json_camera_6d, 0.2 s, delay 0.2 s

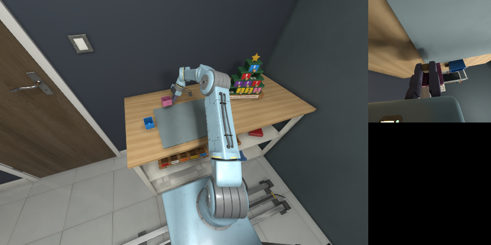R -74 -153 877, -42 74 52, 36 66 -65, 14. Base. Camera 624, 0 -66 -75
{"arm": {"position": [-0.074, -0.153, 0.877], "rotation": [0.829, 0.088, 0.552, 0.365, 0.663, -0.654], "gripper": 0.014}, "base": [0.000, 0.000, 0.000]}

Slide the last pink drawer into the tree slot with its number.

{"arm": {"position": [-0.041, -0.153, 0.876], "rotation": [0.864, 0.181, 0.470, 0.226, 0.695, -0.683], "gripper": 0.000}, "base": [0.000, 0.000, 0.000]}
